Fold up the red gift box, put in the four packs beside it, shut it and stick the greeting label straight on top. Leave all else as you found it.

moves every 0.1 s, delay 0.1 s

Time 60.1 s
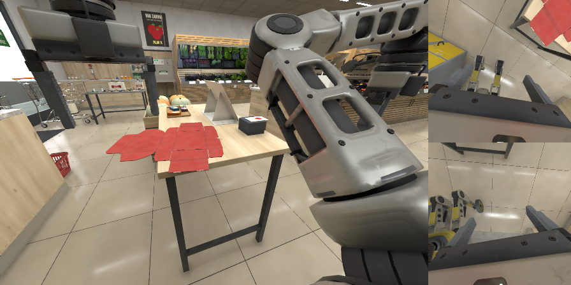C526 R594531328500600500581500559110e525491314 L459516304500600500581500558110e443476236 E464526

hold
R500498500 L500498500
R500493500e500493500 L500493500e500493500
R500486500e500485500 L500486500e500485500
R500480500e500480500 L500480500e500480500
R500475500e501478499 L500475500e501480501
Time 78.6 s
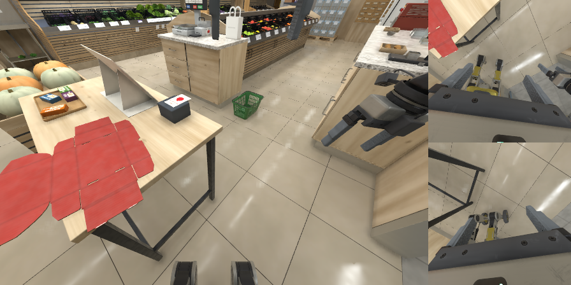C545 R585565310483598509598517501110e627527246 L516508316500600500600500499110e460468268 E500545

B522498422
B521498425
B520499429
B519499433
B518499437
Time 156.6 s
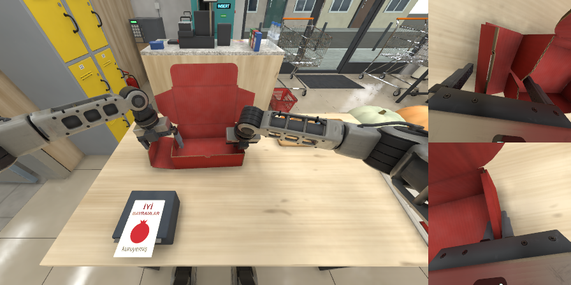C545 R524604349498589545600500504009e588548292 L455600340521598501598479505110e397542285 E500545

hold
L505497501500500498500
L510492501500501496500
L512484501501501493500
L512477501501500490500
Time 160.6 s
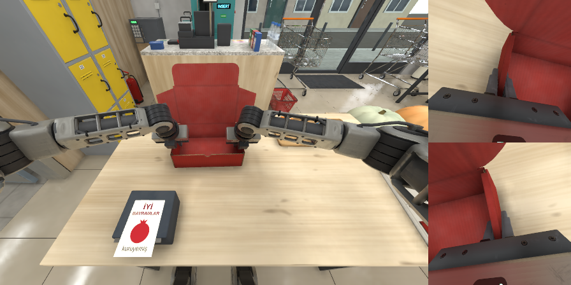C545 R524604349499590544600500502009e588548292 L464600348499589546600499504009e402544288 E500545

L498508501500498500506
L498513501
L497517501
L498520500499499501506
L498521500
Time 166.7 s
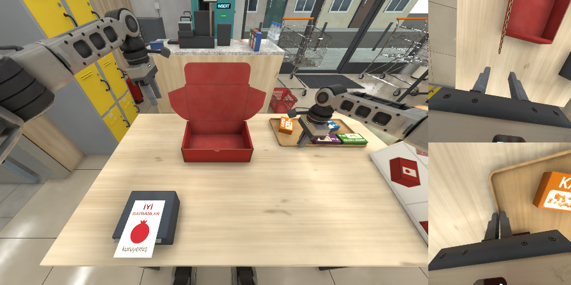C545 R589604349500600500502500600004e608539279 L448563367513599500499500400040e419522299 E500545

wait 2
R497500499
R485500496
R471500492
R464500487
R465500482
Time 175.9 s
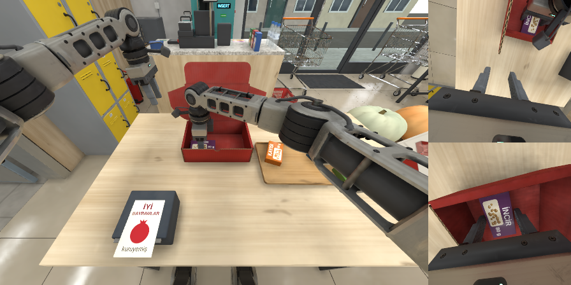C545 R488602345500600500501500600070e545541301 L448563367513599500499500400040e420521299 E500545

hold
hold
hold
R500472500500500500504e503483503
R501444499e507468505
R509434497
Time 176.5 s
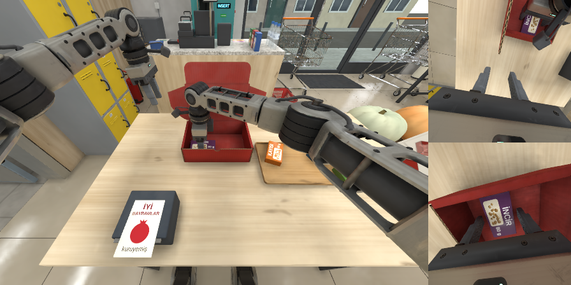C545 R488598345500600500501500600074e545539301 L448563367513599500499500400040e420521299 E500545

R520445494
R539468491
R556490486
R566502484e568503491
R567504483
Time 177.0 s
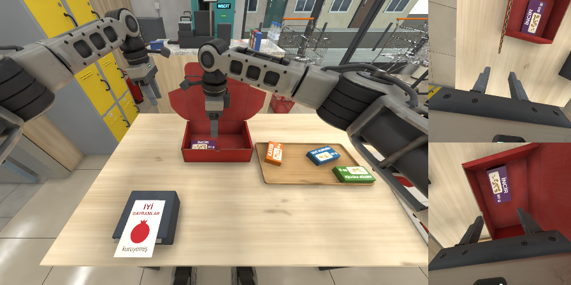C545 R504575341500600501501499600074e564529302 L448563367513599500499500400040e420522299 E500545

R566505483
R566505483
R566505483
R566505483
R566504483e548499460
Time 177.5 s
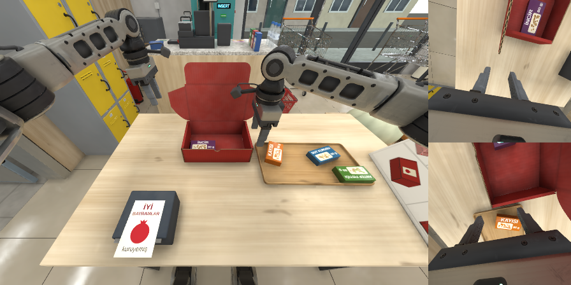C545 R539577332500600501501499600074e597531290 L448563367513599500499500400040e419522299 E500545

R565504483e543498457
R565503483499499500500e538498455
R565503484e532498455
R565504484e527499455
R565503484e522497456
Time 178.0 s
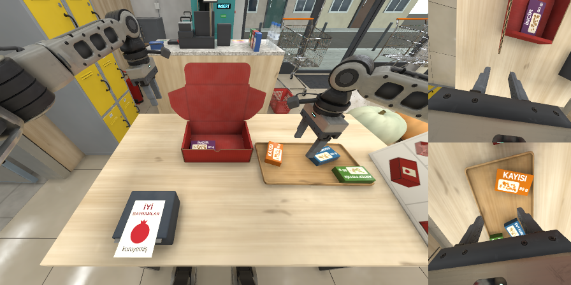C545 R574579323499600500500500600074e619531267 L448564367513599500499500400040e419522299 E500545

R565504483e518496457
R565503484
R565503484
R561503484
R538502490
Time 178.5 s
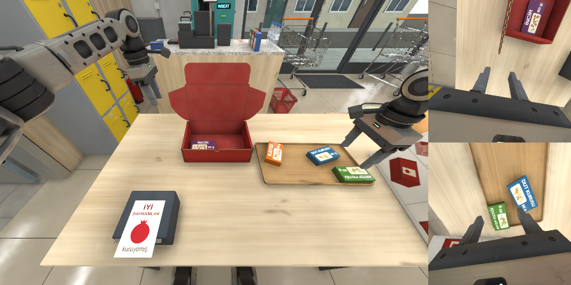C545 R609581314499600500500500600074e628529244 L448563367513599500499500400040e419522299 E500545

R513500497
hold
hold
hold
hold
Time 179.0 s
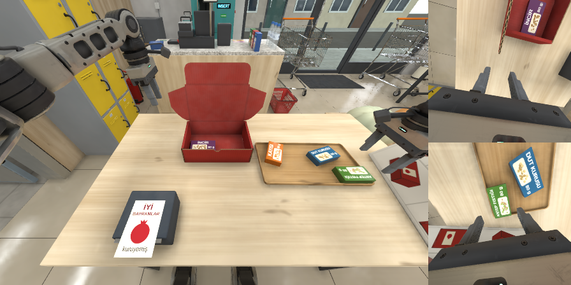C545 R619581311500600500500500600074e629528240 L448563367513599500499500400040e419522299 E500545

R499518500
R499535499500499500500
R500542499
R500539500
R500529500
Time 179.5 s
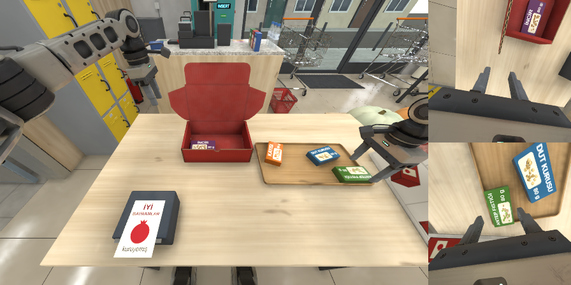C545 R618595311500600500499500600074e629530240 L448563367513599500499500400040e419522299 E500545

R500518499501500500496
R500508500
R500503500500500500496
R500500500500500500496
R500500500500500500496
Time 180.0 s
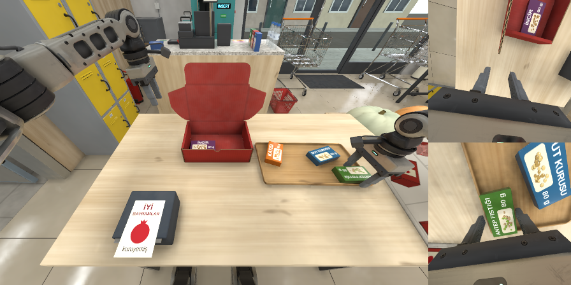C545 R618602311500600500499500600066e628531241 L448563367513599500499500400040e419522299 E500545

R500499500500500500496
R500500500500500500496
R500500500500500500496
R500500500500500500496
hold
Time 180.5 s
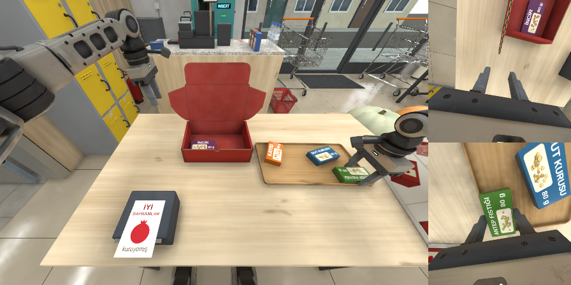C545 R618602311500600501499499600057e628531241 L448563367513599500499500400040e419522299 E500545

R500500500500500500496
hold
R500500500500500500496
R500500500500500500505
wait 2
R500472500
R498444501
R489434503
R476443507
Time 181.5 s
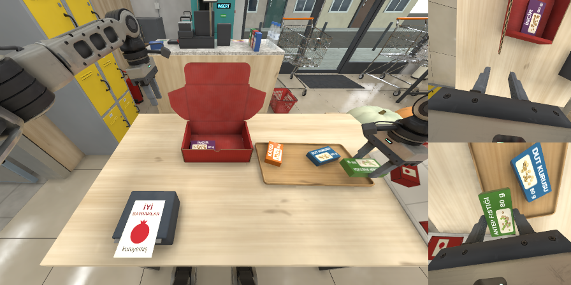C545 R618587312500600501499499600056e629530240 L448563367513599500499500400040e419522299 E500545

R458465514e495497527
R444486519e491499537
R437498521e487501542
R435501521500501500500e483504544
R435501521e479503545
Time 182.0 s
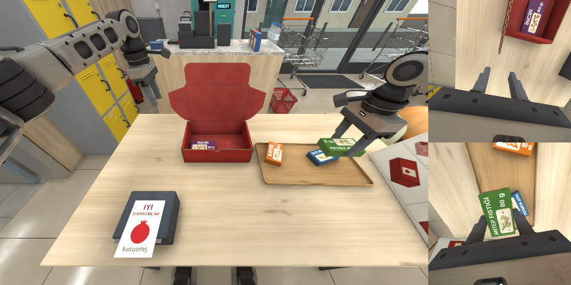C545 R592575320500600500499500600056e625529254 L448564367513599500499500400040e419522299 E500545

R435502521e474502546
R436502521
R436502521
R436501522
R435501521500501500500
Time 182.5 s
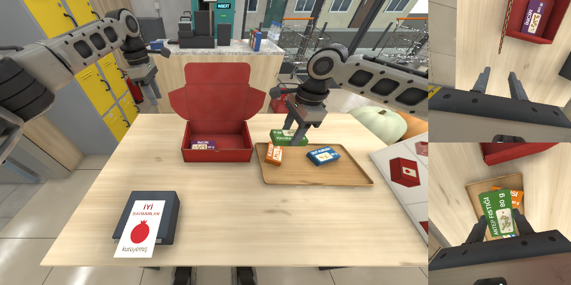C545 R557576332500600500500500600056e610530279 L448563367513599500499500400040e419522299 E500545

R435501521e449498537
R436501521e448497531
R436501521e443498527
R440502520e445498520
R462501513
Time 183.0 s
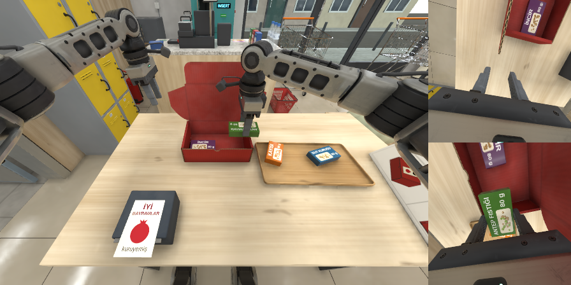C545 R523576343501600500501500600056e582530298 L448563367513599500499500400040e419522299 E500545

R487500505
hold
hold
hold
hold
R501515500
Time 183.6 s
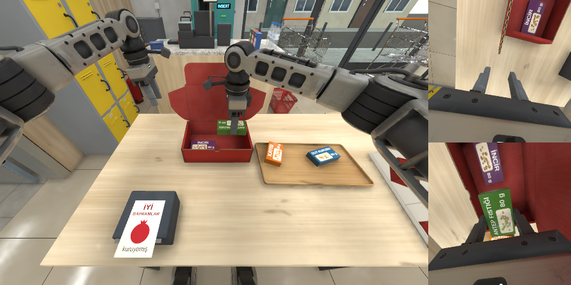C545 R516577345500600500501500600056e572529301 L448564367513599500499500400040e419522299 E500545

R500530500
R500538500
R500537500
R500536500
R500534500
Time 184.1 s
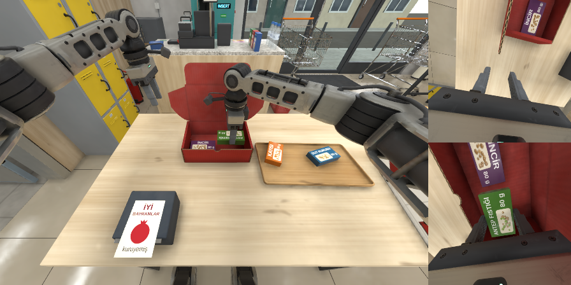C545 R516591345500600500501500600056e572537300 L448563367513599500499500400040e419522299 E500545

R500525500
R500514500500500501514
R500505500
hold
hold
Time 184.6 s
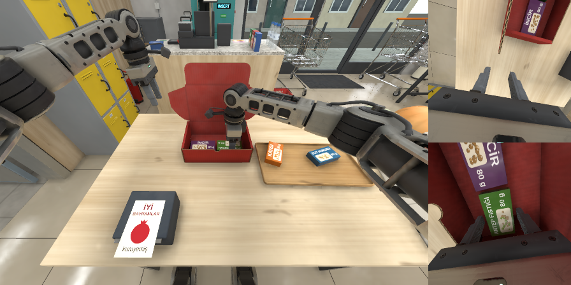C545 R516602345500600500501500600070e572543299 L448563367513599500499500400040e419522299 E500545

hold
hold
R500472500500500499504e501484503
R501445500e505471503
R508436499500499500500e509468502
R519446497500498500500e516474498
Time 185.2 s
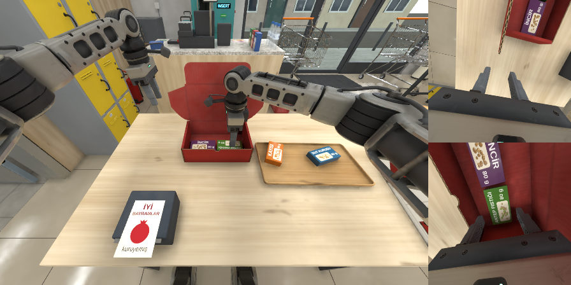C545 R517587345500600500501500600070e573536300 L448563367513599500499500400040e420522299 E500545

R538467495500496500500e533485490
R556490492500494500500e547496482
R566504491499494500500
R566505491499494500500
R565505491500493500500
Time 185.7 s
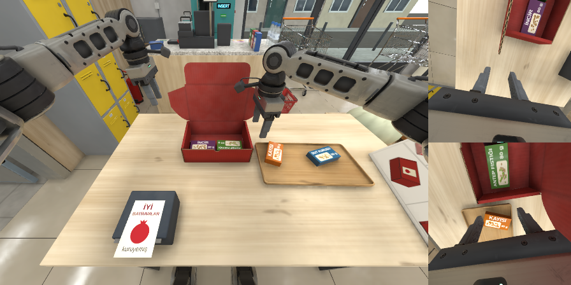C545 R542577342500600500492499600074e591530293 L448563367513599500499500400040e419522299 E500545

R565505491500493500500
R566505491500493500500
R565505491499493499500e531499467
R565505492500493499500e527496468
R565505492500494500500
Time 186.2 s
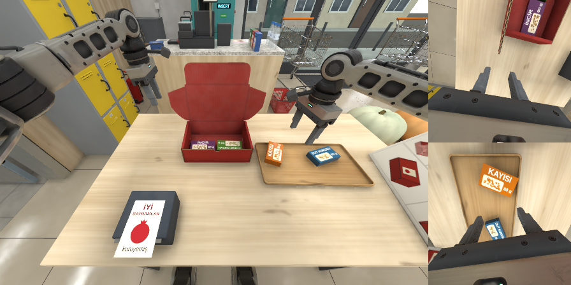C545 R577579337500600500479500598074e612531276 L448563367513599500499500400040e419522299 E500545

R566505491500494500500
R561504492500494500500
R538503495500496499500
R513501499500498499500
hold
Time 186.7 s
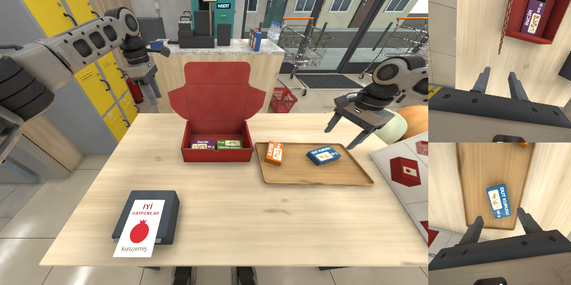C545 R605581333500600501470499595074e621530262 L448563367513599500499500400040e419521299 E500545

R499500500
R500503500
R499517499
R499533498
R499541498
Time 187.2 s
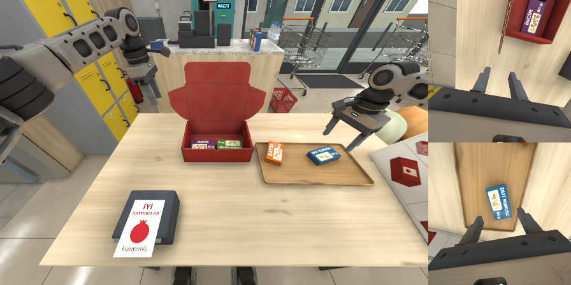C545 R605586333500600500470500595074e621531262 L448563367513599500499500400040e420521299 E500545

R500539500
R500529500e498505503
R500518500500500500496
R499508500
R500503500500500500496
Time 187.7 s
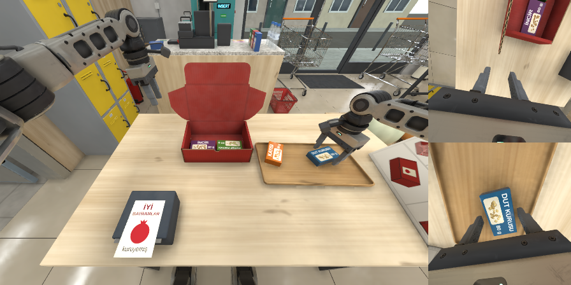C545 R605602332500600500470500595070e621536263 L448563367513599500499500400040e419522299 E500545

R500500500500500500496
hold
hold
R500500500500500500496
hold
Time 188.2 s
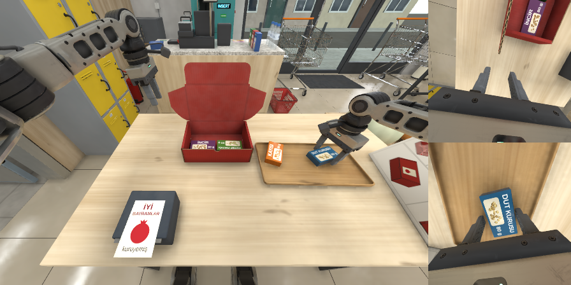C545 R604602332500600500470500595062e621536263 L448563367513599500499500400040e419522299 E500545

R500500500500500500496
hold
R500500500500500500496
hold
R500500500500500500496
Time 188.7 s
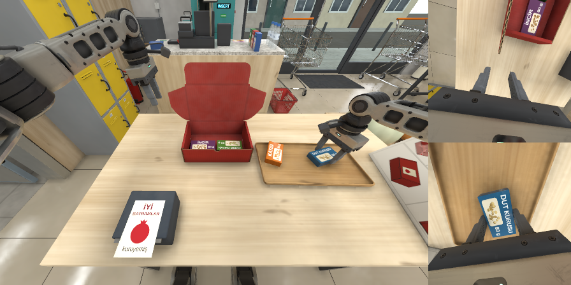C545 R604602332500600500470500595056e621536263 L448563367513599500499500400040e419522299 E500545

hold
R500500500500500500496
hold
R500500500500500500505
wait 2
R500473500
R498446501
R490435501
R480444502500501500500
R461464504500503500500
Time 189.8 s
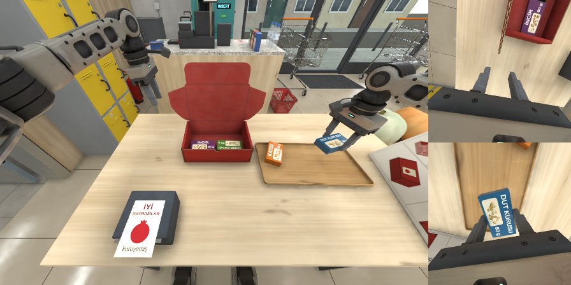C545 R602581333500600501470499595056e621532262 L448563367513599500499500400040e419522299 E500545

R445483506499505500500e486493524
R437496507499505500500
R435500508500505500500
R435502507500505501500
R435501507500505501500
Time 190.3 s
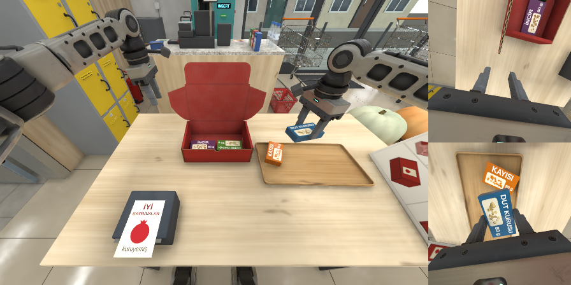C545 R571574336500600500478500598056e613529275 L448563367513599500499500400040e419522299 E500545

R436502507500505500500
R436502507500505500500e463498530
R436501507500505500500
R436500507501505500500
R435501507501505501500
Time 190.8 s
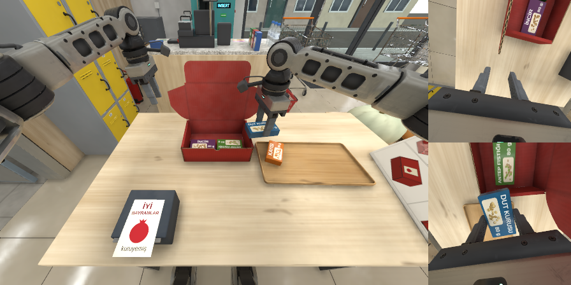C545 R537574340501600500488500599056e593528292 L448562367513599500499500400040e420521299 E500545

R436502507500505501500
R436502507500505500500
R436501507501505500500e441495512
R435501507501505501500e438493507
R440501507501505501500
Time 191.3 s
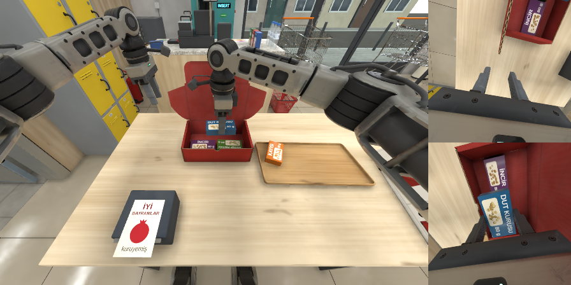C545 R502576344500600500497500600056e564529302 L448563367513599500499500400040e420522299 E500545

R462501504
hold
hold
R502499501500500500500
hold
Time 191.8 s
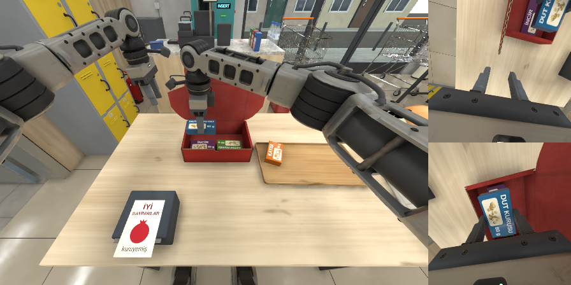C545 R489576345500600501501499600056e547528302 L448563367513599500499500400040e419521299 E500545

hold
R501517501
R501534501
R500542500
R500538500
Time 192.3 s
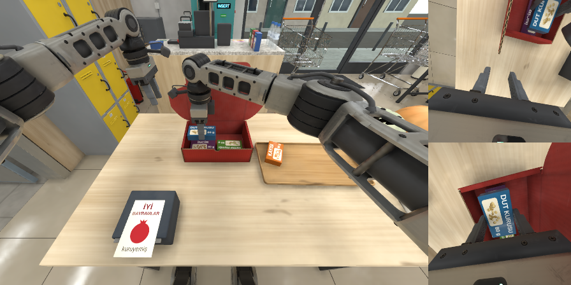C545 R489586346500600500501500600056e547531302 L448563367513599500499500400040e420521299 E500545

R500527500
R500515500500501500514
hold
R500502500500500500500
R500500500
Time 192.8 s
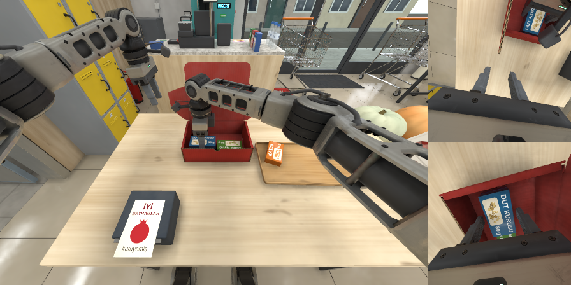C545 R489596346500600500501500600070e546538302 L448563367513599500499500400040e420521299 E500545

hold
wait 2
R500474500500500500504
R502450500500502500500e505471503
R513448498500511500500e517471503
R526463496500521500500e529485502
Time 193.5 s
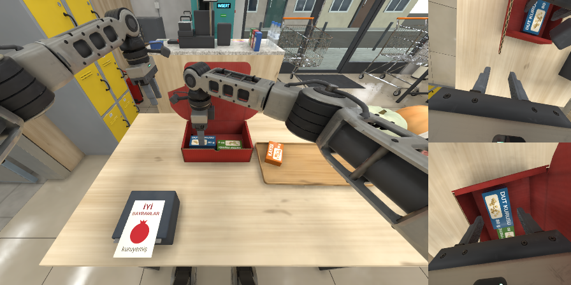C545 R489585346500600500502500600074e547532302 L448563367513599500499500400040e420521299 E500545

R536482496499528500500e538495500
R540497495499532500500
R542504494500534500500
R542504494500534500500
R542504495499534500500
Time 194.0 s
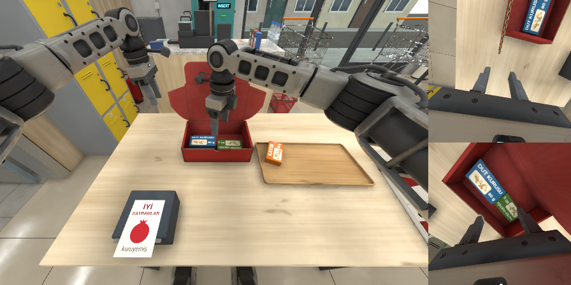C545 R508576343500600501551499586074e567529302 L448563367513599500499500400040e420521299 E500545

R541504495499534500500
R541504494500534500500
R541504494500534500500
R541504495499534500500e533501484
R541504495499534500500e530500484
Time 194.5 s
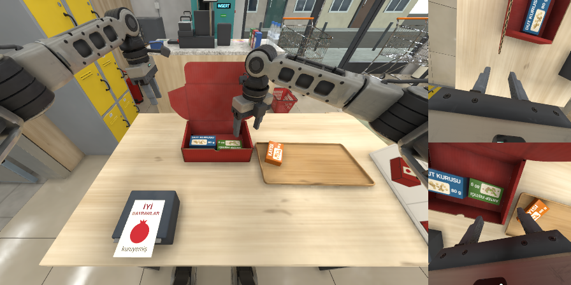C545 R530578340500600501592500540074e587532296 L448563367513599500499500400040e420521299 E500545

R541504495500534500500e531501481
R542504494500534500500
R542504495500534500500
R538504495499532500500
R524502497499520500500
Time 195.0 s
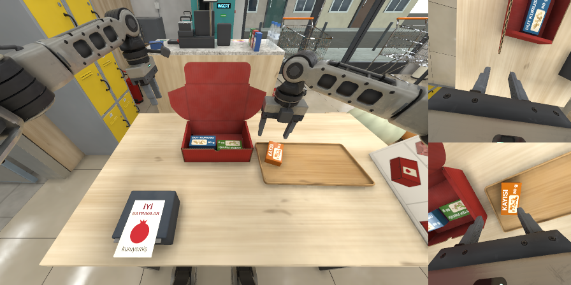C545 R552580337500600501597500477074e603533285 L448563367513599500499500400040e419521299 E500545

R508500499500507500500
R500500500
hold
R500503500
R500517500
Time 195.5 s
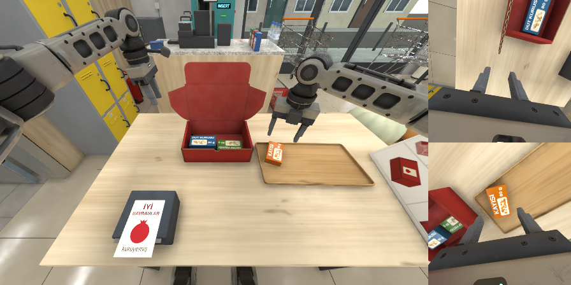C545 R558581336500600501592501460074e606534282 L448563367513599500499500400040e420521299 E500545

R500533500
R500541500500499500500
R500539501
R500529501e498508500
R500519500500500500496
